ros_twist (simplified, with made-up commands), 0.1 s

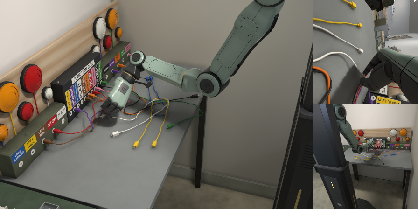R 664 29 43, 61 18 -77, -29 96 0, 1, tips 19 42 148, 21 70 150, 8 54 77, -13 50 68. Base. Camera 20 1116 880, 30 -79 -54, -94 -35 -1

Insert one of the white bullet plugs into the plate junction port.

twist: {linear: {x: -0.012, y: -0.002, z: 0.031}, angular: {x: 0.00, y: 0.00, z: 0.00}}
gripper: {position: 0.000}
thumb: {thumb_x: 0.009, thumb_y: 0.027, thumb_z: 0.001}
index: {index_x: 0.010, index_y: -0.019, index_z: 0.000}
middle: {middle_x: 0.000, middle_y: 0.000, middle_z: 0.000}
ring: {ring_x: 0.000, ring_y: 0.000, ring_z: 0.000}
cmd_vel: {linear: {x: 0.000, y: 0.000}, angular: {z: 0.00}}
